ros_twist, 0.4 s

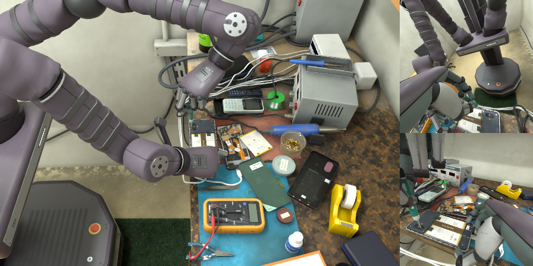R 637 15 795, 5 50 -86, 100 0 7, 41, tips 14 2 133, 15 82 135, 7 35 80, -9 32 70, -22 32 62. L 611 111 898, -10 4 -99, 81 59 -6, 3, tips 15 -33 139, 24 -49 140, 7 -54 141, -9 -29 61, -22 -33 54. Camera 605 -506 1549, 3 63 -78, 100 -4 1

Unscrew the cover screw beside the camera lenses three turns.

right_twist: {linear: {x: 0.000, y: 0.000, z: 0.000}, angular: {x: 0.00, y: 0.00, z: 0.00}}
right_gripper: {position: 0.039}
right_thumb: {thumb_x: -0.001, thumb_y: 0.001, thumb_z: 0.003}
right_index: {index_x: 0.000, index_y: 0.000, index_z: 0.000}
right_middle: {middle_x: 0.000, middle_y: 0.000, middle_z: 0.000}
right_ring: {ring_x: 0.000, ring_y: 0.000, ring_z: 0.000}
right_little: {little_x: 0.000, little_y: 0.000, little_z: 0.000}
left_twist: {linear: {x: -0.003, y: -0.015, z: -0.005}, angular: {x: 0.12, y: -0.05, z: 0.00}}
left_gripper: {position: 0.000}
left_thumb: {thumb_x: 0.000, thumb_y: 0.000, thumb_z: 0.000}
left_index: {index_x: 0.000, index_y: 0.000, index_z: 0.000}
left_middle: {middle_x: 0.000, middle_y: 0.000, middle_z: 0.000}
left_ring: {ring_x: 0.000, ring_y: 0.000, ring_z: 0.000}
left_little: {little_x: 0.000, little_y: 0.000, little_z: 0.000}
